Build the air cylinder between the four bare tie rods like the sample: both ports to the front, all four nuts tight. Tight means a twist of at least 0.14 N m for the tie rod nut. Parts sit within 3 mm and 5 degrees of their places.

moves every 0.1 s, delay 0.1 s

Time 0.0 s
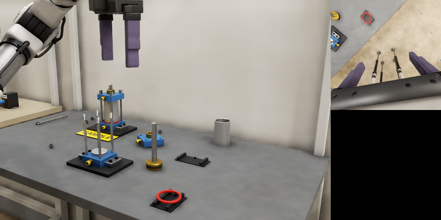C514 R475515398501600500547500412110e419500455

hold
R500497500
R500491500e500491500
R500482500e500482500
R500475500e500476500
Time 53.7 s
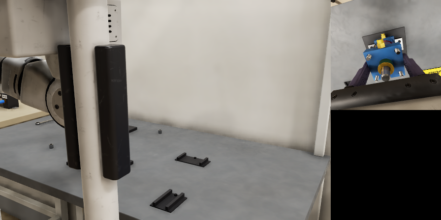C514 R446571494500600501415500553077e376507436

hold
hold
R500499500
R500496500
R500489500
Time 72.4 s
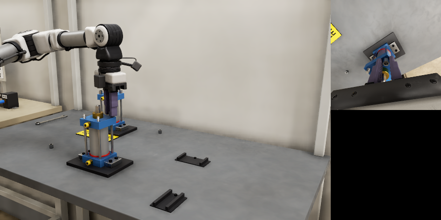C514 R456565496501600501570500428018e380516545

R500500500499438500500
R500500500500437500500
R500500500500437500500
R500500499500438500500
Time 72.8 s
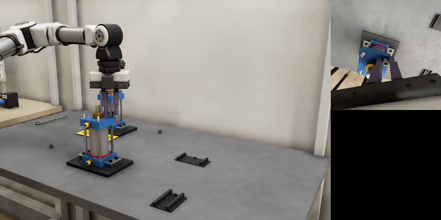C514 R456565496500600500600500508018e378509544

R500500500500438500500
R500500500500438500500e498489497
R500500500500438499500e498497499
R500500500500438499500e499498499
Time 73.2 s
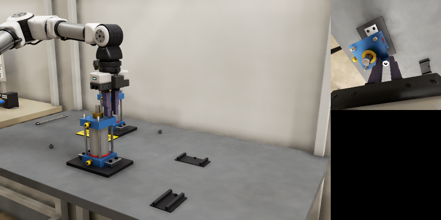C514 R456565496500600500559500581018e377502542

R500500500500438500500e500502501
R500499500500437500500
R500500500500437500500e500503501
R500500500500438500500e500501500
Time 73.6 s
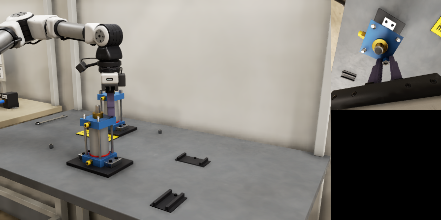C514 R456565496501600500475500597018e377502541

R500500500500438500500e501507502
R500500500500438500500e500500500
R500500500500438500500e499496499
R500500500500437500500e500500500
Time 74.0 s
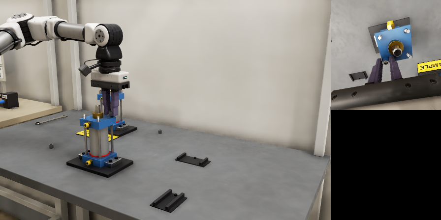C514 R456565496501600500410501544018e377503542

R500500500500437500500
R500500500500442500482e499489496
R500500500500462500500
R500500500500484500500
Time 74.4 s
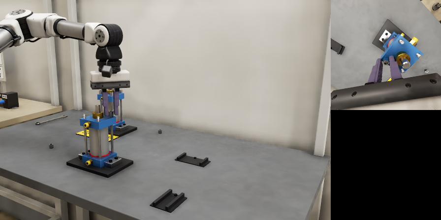C514 R456565496501600500407501464018e377500541

hold
hold
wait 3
R500500501500524500500
R500500501500549500500
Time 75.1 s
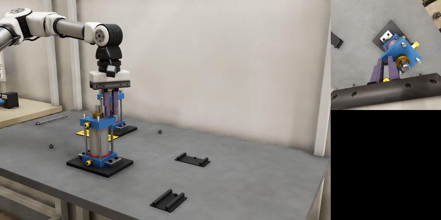C514 R456565496501600500409501458012e377499540

R500500501500562500500e504523507
R500500501500562500500
R500500501500562500500
R500500501500562500500
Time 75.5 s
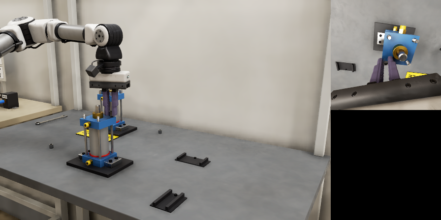C514 R456565495501600500405501531012e378506543

R500500501500563500500
R501500501500563500500
R501500501500563500500e504519503
R501500501500562499500
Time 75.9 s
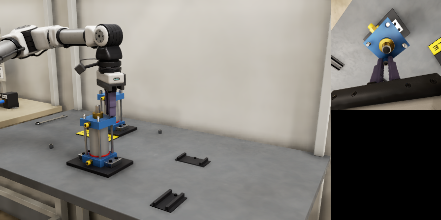C514 R456565496500600500463500593012e379513544

R501500501500562499500
R501500501500563500500
R501500500500563500500e502507501
R501500500500562500500e500498500
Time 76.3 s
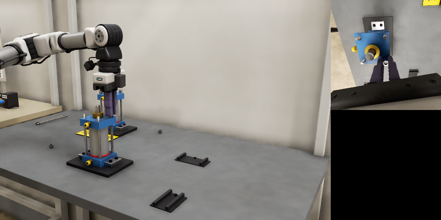C514 R456565496500600500547500588012e380519545

R500500500500562500500
R500500500500563500500
R500500500500563500500e499498500
R500500500500562500500e498494500
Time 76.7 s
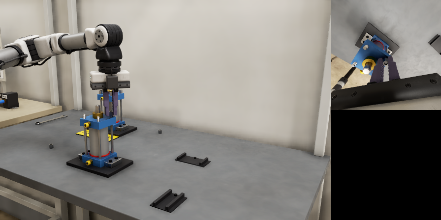C514 R456565496500600500598500521012e381521545

R500500500500562500500
R500500500500563500500e501504500
R500500500500563500500e499494499
R500500500500562500500
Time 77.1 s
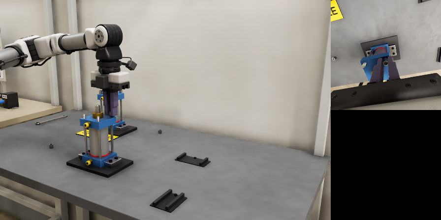C514 R456565496501600500579500438012e381521545

R500500500500562500500
R500500500500558500500
R500500500500538500500
R500500501500516500500
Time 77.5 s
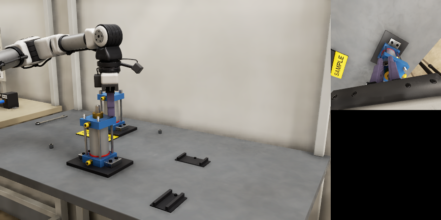C514 R456565496501600500505500400012e381522545

hold
hold
R500500501500500500514
R500500500500500500506
hold
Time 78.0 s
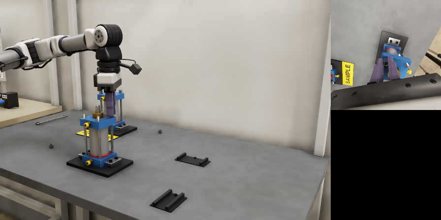C514 R456565496501600500491500400012e381523545

hold
hold
hold
R500500500500495500500
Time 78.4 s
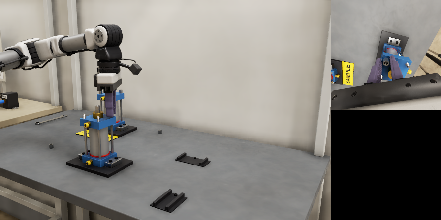C514 R456565496501600500491500400018e381523545

R500500500500475500500
R500500500500454500500
R500500500500441500500
R500500500500438500500
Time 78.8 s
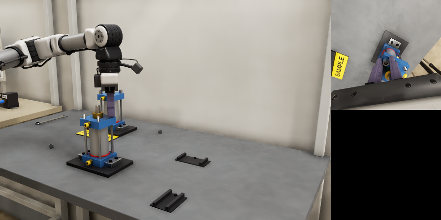C514 R456565496501600500523500403018e380521545

R500500500500437500500
R500500500499438500500
R500500500499438500500
R500500500500438500500
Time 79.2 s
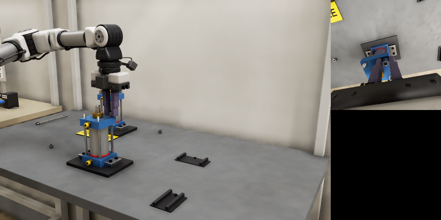C514 R456565496501600500589500454018e379515544

R500500500500437500500
R500499500500437500500
R500500500500438500500
R500500500500438500500
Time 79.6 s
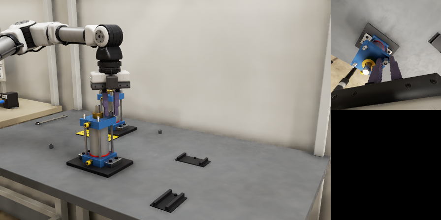C514 R456565496500600500592500539018e378507543

R499500500500438500500e497489497
R500500500500438500500e499498500
R500500500500438500500e499499500
R500500500500437500500e500503501
